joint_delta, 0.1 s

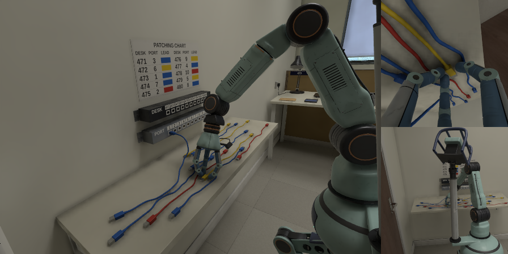R joints -17 11 116 33 39 -129, 385 221 18, 0 41 -91, -50 79 35, 15, tips 0 -8 147, 26 15 147, -7 5 147. Torso joints 125. Base. Camera 43 728 413, 57 -75 -33, -80 -59 -6

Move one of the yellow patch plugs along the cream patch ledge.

R500500500500500500488t500501500i484491494m500500500
